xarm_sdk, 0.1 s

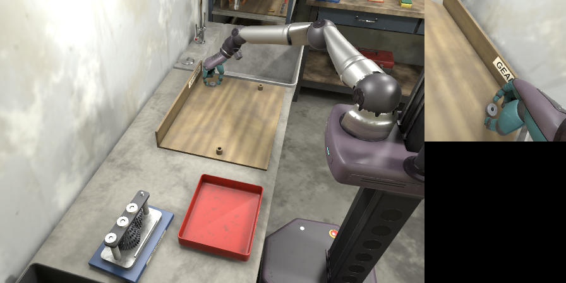R 591 -428 886, 0 0 -100, 94 35 0, 23, tips 16 20 125, 15 73 126, 6 44 74, -10 40 66, -21 39 60. Base. Camera 357 810 1697, 13 -72 -68, -98 -20 1
arm.set_servo_cartesian([591.3, -427.6, 886.4, 179.8, 0.0, 110.6])
arm.set_gripper_position(206)
arm.move_thumb(15.5, 20.3, 124.8)
arm.move_index(15.5, 73.5, 125.8)
arm.move_middle(6.0, 43.6, 74.3)
arm.move_ring(-9.7, 40.2, 65.8)
arm.move_little(-21.2, 38.9, 59.6)
base.move(0.0, 0.0, 0.0)

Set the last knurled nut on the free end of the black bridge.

arm.set_servo_cartesian([591.2, -427.7, 886.0, 179.8, 0.0, 110.6])
arm.set_gripper_position(184)
arm.move_thumb(15.5, 23.7, 124.8)
arm.move_index(15.4, 70.5, 125.7)
arm.move_middle(5.8, 43.8, 73.5)
arm.move_ring(-9.8, 40.6, 65.2)
arm.move_little(-20.9, 38.8, 59.6)
base.move(-0.2, 0.0, 0.0)
